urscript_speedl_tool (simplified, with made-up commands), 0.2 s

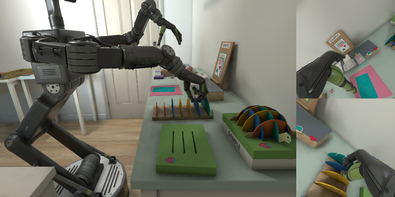R 182 246 672, 10 99 -1, 99 -10 -6, 10, tips 15 34 125, 24 59 125, 6 60 126, -10 40 66, -21 39 59. L 117 26 1013, 0 100 0, -100 0 7, 96, tips 15 12 123, 21 -106 124, 4 -106 125, -13 -107 122, -28 -104 102. Camera 312, -2 33 95, 100 7 0

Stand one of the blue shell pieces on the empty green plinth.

right: speedl(in_tool([0.000, 0.000, 0.000, 0.00, 0.00, 0.00]), a=5)
right: rq_move(254)
right: set_thumb([0.000, 0.027, 0.001])
right: set_index([-0.001, -0.025, 0.000])
right: set_middle([0.000, -0.027, 0.000])
right: set_ring([0.000, 0.000, 0.000])
right: set_little([0.000, 0.000, 0.000])
left: speedl(in_tool([0.000, 0.000, 0.000, 0.00, 0.00, 0.00]), a=5)
left: rq_move(0)
left: set_thumb([0.000, 0.000, 0.000])
left: set_index([0.000, 0.000, 0.000])
left: set_middle([0.000, 0.000, 0.000])
left: set_ring([0.000, 0.000, 0.000])
left: set_little([0.000, 0.000, 0.000])
